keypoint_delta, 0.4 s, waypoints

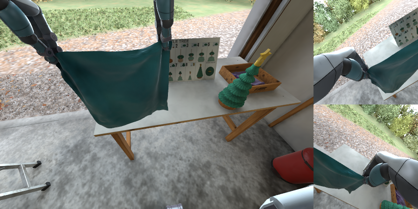R 22 131 353, 0 100 0, -18 0 98, 0, tips 19 50 154, 30 60 154, 5 64 154. L -295 149 302, 5 100 1, 11 1 -99, 0, tips 20 -52 154, 31 -66 156, 5 -60 153. Base. Head -10 50. Camera 564, 0 77 64, 100 0 0

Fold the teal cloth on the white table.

R499500500500500501500500501t507538482i498478489m502488494 L499484499487500498485500498t505462482i497527487m502509495 B500500500 E500500
